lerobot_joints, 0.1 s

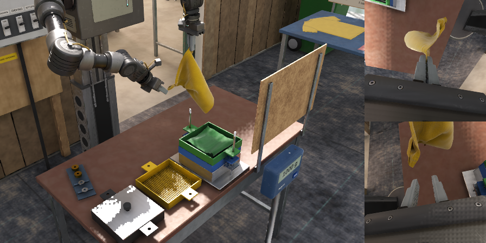R joints 75 27 -108 111 -26 -10 69, 424 14 234, 0 71 -71, 100 1 1, 28. L joints 120 22 -121 122 -60 15 97, 448 171 394, 0 1 -100, -100 -1 0, 2. Torso joints 928. Base. Camera 1528 -982 1049, -58 60 -55, 71 70 1
{"right_j1.pos": 75.1, "right_j2.pos": 27.2, "right_j3.pos": -108.1, "right_j4.pos": 110.9, "right_j5.pos": -25.9, "right_j6.pos": -9.6, "right_j7.pos": 69.0, "right_grip.pos": 26, "left_j1.pos": 120.3, "left_j2.pos": 21.9, "left_j3.pos": -120.9, "left_j4.pos": 121.6, "left_j5.pos": -60.5, "left_j6.pos": 14.6, "left_j7.pos": 96.6, "left_grip.pos": 2, "t1.pos": 928.4, "forward.pos": 0.0, "left.pos": 0.0, "turn_left.pos": 0.0}

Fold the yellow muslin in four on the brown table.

{"right_j1.pos": 72.1, "right_j2.pos": 32.4, "right_j3.pos": -107.6, "right_j4.pos": 110.7, "right_j5.pos": -21.2, "right_j6.pos": -5.1, "right_j7.pos": 63.0, "right_grip.pos": 26, "left_j1.pos": 120.3, "left_j2.pos": 21.7, "left_j3.pos": -120.8, "left_j4.pos": 121.5, "left_j5.pos": -60.5, "left_j6.pos": 14.7, "left_j7.pos": 96.8, "left_grip.pos": 0, "t1.pos": 928.3, "forward.pos": 0.0, "left.pos": 0.0, "turn_left.pos": 0.0}
